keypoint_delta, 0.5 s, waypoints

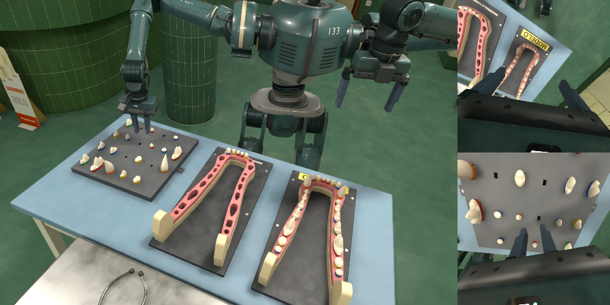R -255 616 830, 0 100 0, -100 0 3, 26. L 352 357 632, 0 100 0, 100 0 -8, 110. Base. Camera 677, 4 64 76, 100 -6 0

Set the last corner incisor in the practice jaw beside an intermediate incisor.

R441521514495500484502499515 L500500500 B500500500
